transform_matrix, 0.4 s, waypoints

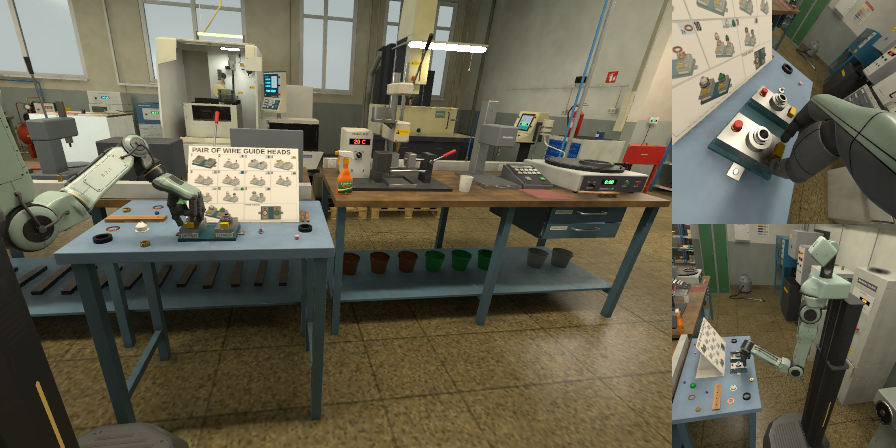R 422 -249 926, 0 0 -100, -3 -100 0, 19, tips 19 30 149, 20 83 150, 8 52 88, -14 48 79. Base. Camera -602 -560 1320, 92 -16 -37, -15 -99 5
matrix: 0.999 -0.032 0.001 0.422 -0.032 -0.999 0.003 -0.249 0.001 -0.003 -1.000 0.926; gripper: 0.019; thumb: 0.019 0.030 0.149; index: 0.020 0.083 0.150; middle: 0.008 0.052 0.088; ring: -0.014 0.048 0.079
base: 0.000 0.000 0.000

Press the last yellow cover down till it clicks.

matrix: 1.000 -0.026 0.000 0.422 -0.026 -1.000 0.003 -0.248 0.000 -0.003 -1.000 0.932; thumb: 0.019 0.030 0.148; index: 0.019 0.084 0.150; middle: 0.008 0.052 0.090; ring: -0.014 0.048 0.080
